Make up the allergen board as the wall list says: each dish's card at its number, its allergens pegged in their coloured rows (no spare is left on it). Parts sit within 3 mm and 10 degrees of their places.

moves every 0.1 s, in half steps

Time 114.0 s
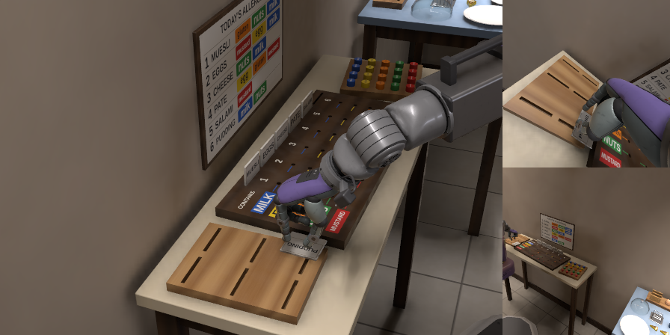C532 R512665464500600500409500541006t515530622i516566623m506536587r491532578l481532570e561609469

R498534500
R500532502
R502528501
R502520501
R500512502
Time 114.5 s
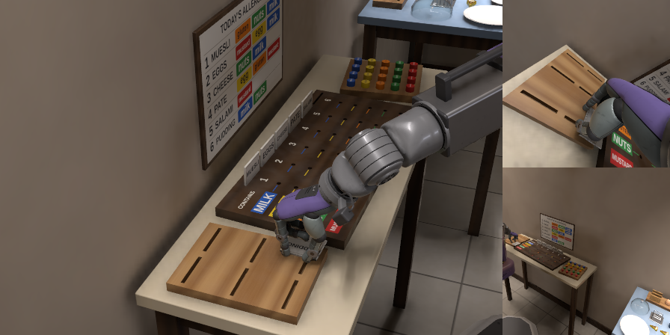C532 R512672464500600500409500541006t515530622i516566623m506536587r491532578l481532570e560615468

R503504505
R504500509
R505500511
R505500513
R505500513
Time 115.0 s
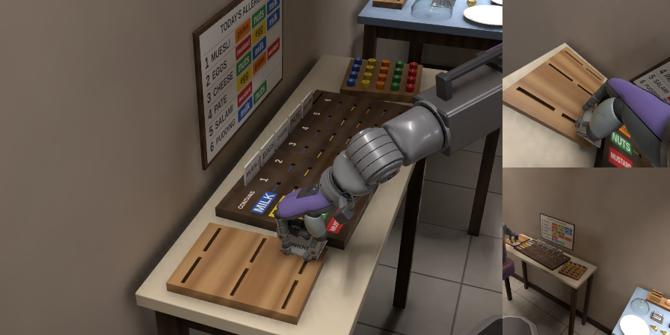C532 R512672466500600500409500541006t516530622i516566623m506536587r491532578l481532570e561616470

R507500511t499499499
R504500509
R504498507
R503498505
R503498503
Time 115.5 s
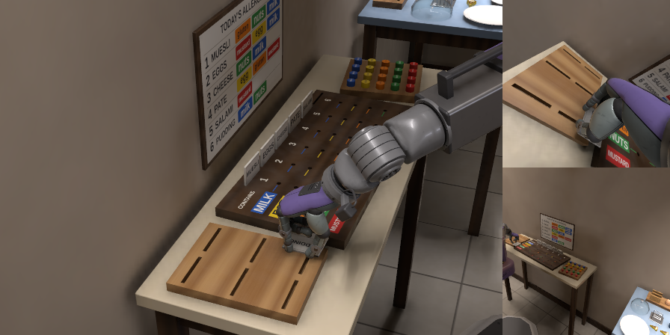C532 R513672468500600500409500541007t515529621i516566623m506536587r491532578l481532570e562616471

Rt500500501
hold
R500496498
R499494496
R499486496
R500476500
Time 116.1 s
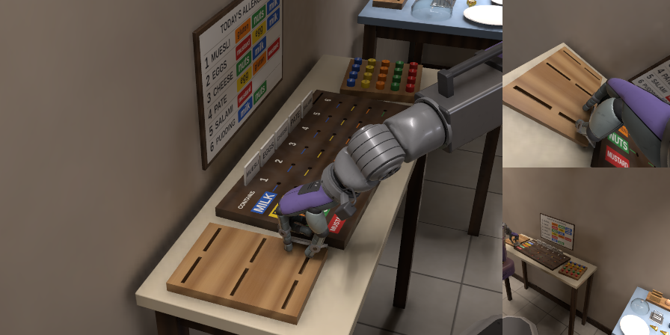C532 R513671467500600500409500541007t515529622i516566623m506536587r491532578l481532570e562615471

R500468502
R500462502
R500458502
R502460501
R502470501
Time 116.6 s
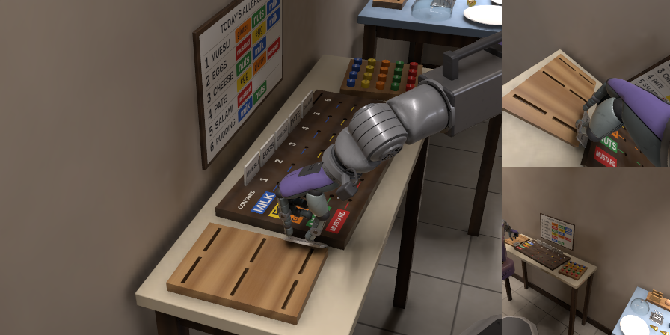C532 R513662467500600500409500541007t515529622i516566623m506536587r491532578l481532570e562608471

R500478500
R500488500
R500492502
R502496501
hold
hold
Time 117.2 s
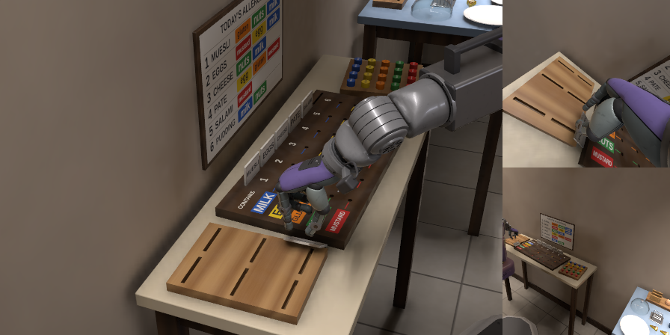C532 R513660467500600500409500541007t515529622i516566623m506536587r491532578l481532570e562606471

Rt500499500i500502500m500500501
Rt500491502i501512501m500505509
Rt500479502i502524499m499524528
Rt500468501i504531497m499544534
Rt501473499i506521497m501555525
Rt500478497i506513497
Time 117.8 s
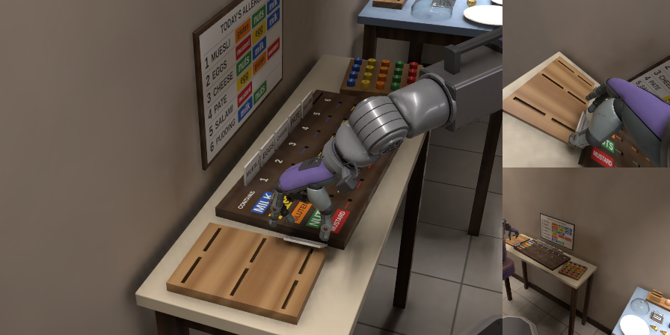C532 R513660467500600500409500541071t515500624i519596621m505576622r491532578l481532570e562606471

Rt500490498i504508498m501523502
Rm500513500
Rm500509500
Rt500503500i501498501m500495500
R500498502500498500500t500507500i500494502m500490500
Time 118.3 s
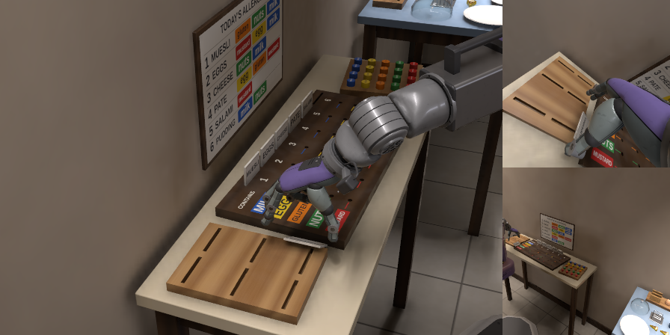C532 R513660467500600500409500541093t515491622i523603619m506602623r491532578l481532570e562606471

R501496504500490502500t500510500i500491503
R503496505500480502500t500511499i500490502m500492499
R504496507500470500500t500510499i500490502m500491499
R504498507500462500500t500510500i500490502m500489500
R504498507500458500500t500510500i500490501m500489500
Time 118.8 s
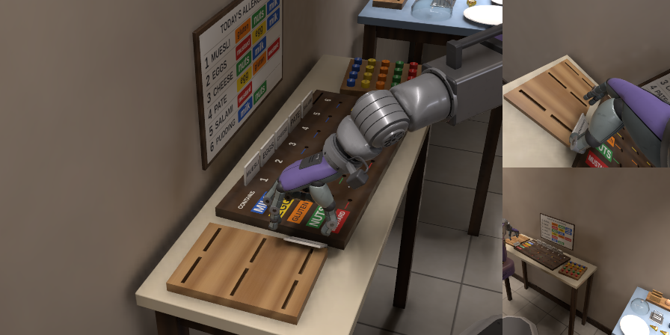C532 R513660468500600500403500524066t515506622i524589623m506586623r491532578l481532570e564606476

R504498507500458500500t500509500i500490500m500489500
R504498507498458500500t500507500i500491500m500489500
R504498507498458500500t500506500i500492500m500495500
R504498509498456500500t500506500i500496500m500495500
R504498509500456500500t500507500i500495500
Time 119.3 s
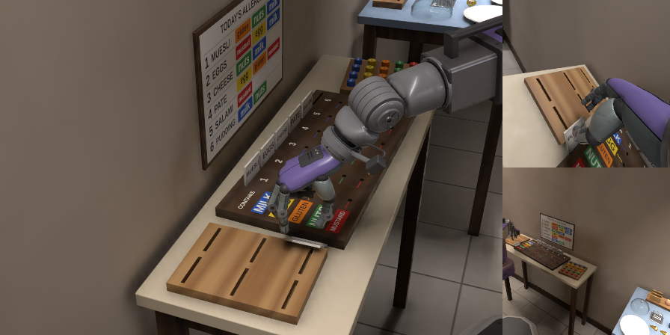C532 R514660469500600500400500492042t515517622i524576623m506573623r491532578l481532570e564605485

R504498507500458500500t500499500m500499500
R504498507500458500500t500500499i500493499m500497499r500499499l501500499
R504498507500458500500t499500500i500498500m501500500r500499500l501500500
R504498507500458500500t500505500
R504498507500458500500m500501500l500500501
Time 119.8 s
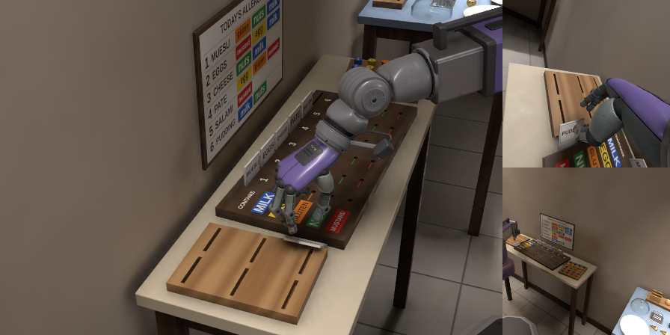C532 R514659471500600500411500455035t515521622i524570623m507570623r491531578l482532570e562605494

R504498507500456500500t500503500i500499500m500499500r500500499
R504498509498456500500t500502500i500500499m499500500r500500499
R504498509498456500500i500500499
R502498510500458500500i500501500
R504498507500458500500
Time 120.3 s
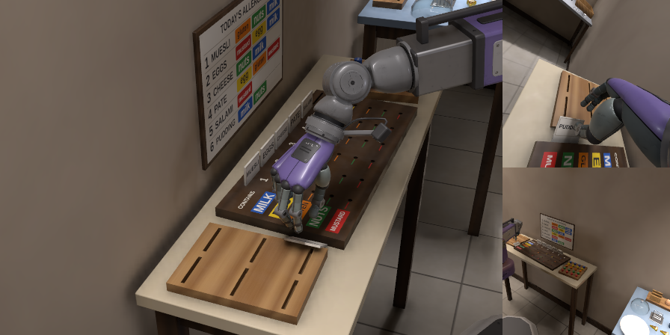C532 R515659472500600500432500427031t515524622i524571622m506570623r491531578l482532570e556606501

R504498507500458500500m501500500
R504498507500460500500
R503498505500464500500
R501500506500472500500
R501506506500480500500
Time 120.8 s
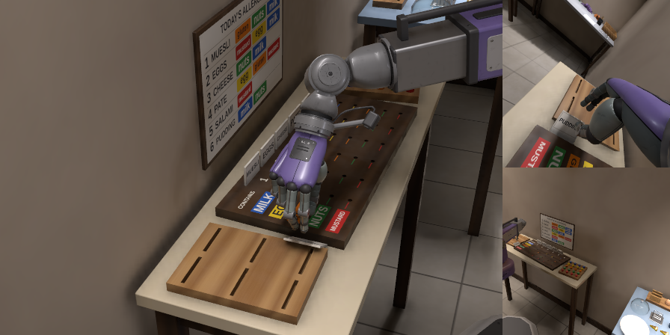C532 R516660473499600500457500410031t515524622i524571623m507570623r491531578l482532570e549606505

R503516503
R502524501500496500500
R502526500
R500520502
R502510501
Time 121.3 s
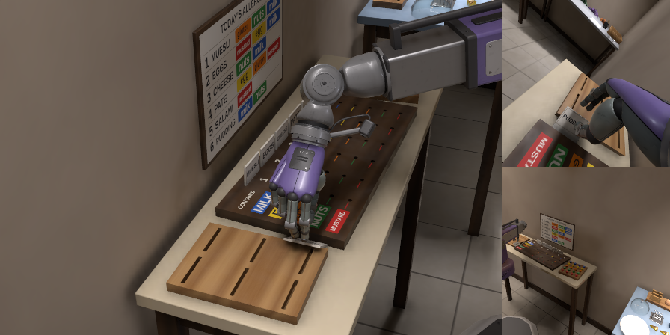C532 R516664474499600500462500408031t515524622i524571623m507570623r491531578l482532570e548610505

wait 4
R500498502
hold
hold
hold
R502502501500498498500
R502508501
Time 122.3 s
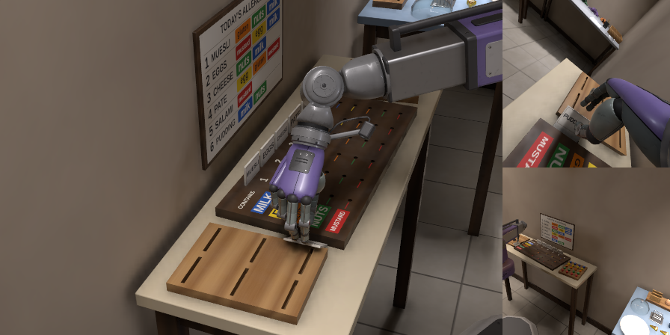C532 R516665474500600500462500408031t515524622i524571623m507570623r491531578l482532570e547611505

R500516502
R500520502500498500500
R500522502
R502520501
R502514501
